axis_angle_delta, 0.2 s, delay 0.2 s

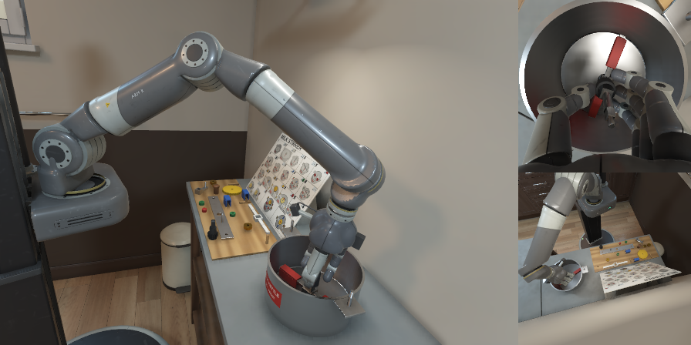R 475 -465 83, -3 17 -99, 93 38 4, 31, tips 0 -26 176, 30 19 176, 0 28 179, -30 18 177. Camera 24 -788 525, 58 73 -36, 80 -59 9

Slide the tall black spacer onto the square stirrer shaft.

position: 0.0 -0.1 -1.8; rotation: -0.67 -0.68 -0.30 0.2; gripper: 1.6; thumb: 0.0 0.6 -0.2; index: 0.0 0.0 0.0; middle: 0.0 -1.1 -0.3; ring: 0.0 0.0 0.0
